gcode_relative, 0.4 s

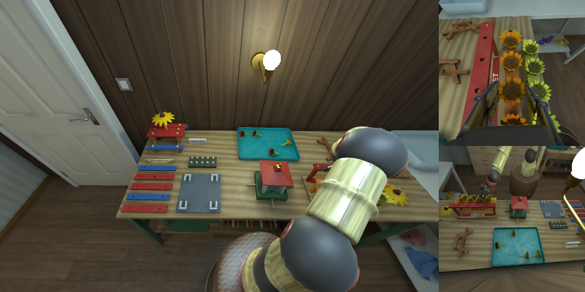R 232 -632 163, -21 -52 -82, -93 36 1, 58. Base. Camera 48 157 927, 63 -23 -74, -35 -94 0

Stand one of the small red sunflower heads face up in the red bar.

G91 G1 X-0.2 Y0.8 Z2.0 A0.0 B0.0 C0.0 S70.8
